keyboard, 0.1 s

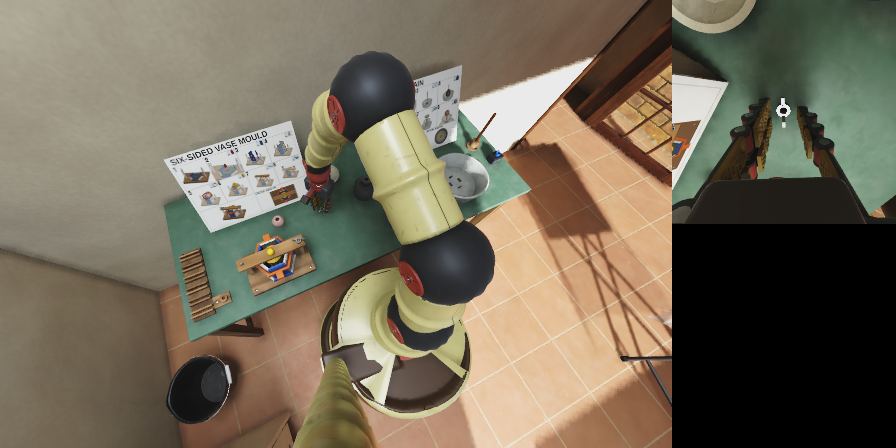R -53 867 472, 0 100 0, 86 0 -51, 32. Camera 904, 0 91 42, 100 0 0

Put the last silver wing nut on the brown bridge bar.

> f3
